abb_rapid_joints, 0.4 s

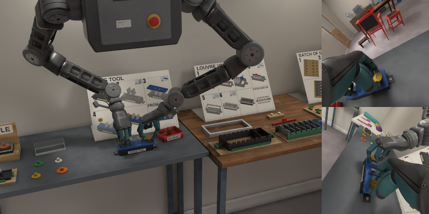R joints -24 48 -60 116 1 -20 -2, 85 -66 52, 4 10 -99, 32 94 11, 22, tips 18 28 124, 24 65 125, 5 65 124, -10 43 56. L joints 54 21 -128 105 79 -47 -84, 85 55 53, 0 -1 -100, 98 19 0, 20, tips 12 -28 124, 23 -65 126, 6 -61 124, -10 -43 56. Torso joints 568. Base. Camera -1248 273 737, 89 -27 -37, -30 -95 -4
T_ROB_R: MoveAbsJ [-23.8,48.0,-59.9,115.9,0.9,-20.5,-1.9], vmax, fine, tool0;
T_ROB_R: g_MoveTo 21.5;
T_ROB_R: Set_thumb [18.1,28.3,123.8];
T_ROB_R: Set_index [24.1,64.6,124.8];
T_ROB_R: Set_middle [5.2,65.1,124.3];
T_ROB_R: Set_ring [-10.0,43.3,55.9];
T_ROB_L: MoveAbsJ [54.0,21.0,-127.6,105.3,79.3,-47.2,-84.0], vmax, fine, tool0;
T_ROB_L: g_MoveTo 20.0;
T_ROB_L: Set_thumb [12.4,-28.3,123.8];
T_ROB_L: Set_index [23.3,-65.5,125.8];
T_ROB_L: Set_middle [6.0,-61.2,123.6];
T_ROB_L: Set_ring [-10.0,-43.2,55.5];
Set_torso [567.9];
Set_base [0.0,0.0,0.0];

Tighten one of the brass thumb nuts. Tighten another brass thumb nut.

T_ROB_R: MoveAbsJ [-37.4,41.2,-48.4,115.8,-16.8,-20.6,12.0], vmax, fine, tool0;
T_ROB_R: g_MoveTo 6.4;
T_ROB_R: Set_thumb [21.3,43.4,119.5];
T_ROB_R: Set_index [22.6,58.4,123.0];
T_ROB_R: Set_middle [5.4,57.4,121.0];
T_ROB_R: Set_ring [-10.0,43.4,55.9];
T_ROB_L: MoveAbsJ [53.7,17.1,-127.2,103.3,80.9,-55.0,-92.4], vmax, fine, tool0;
T_ROB_L: g_MoveTo 5.5;
T_ROB_L: Set_thumb [14.0,-43.6,119.5];
T_ROB_L: Set_index [21.9,-53.1,121.9];
T_ROB_L: Set_middle [6.9,-60.8,124.5];
T_ROB_L: Set_ring [-10.0,-43.2,55.4];
Set_base [0.1,0.0,0.0];
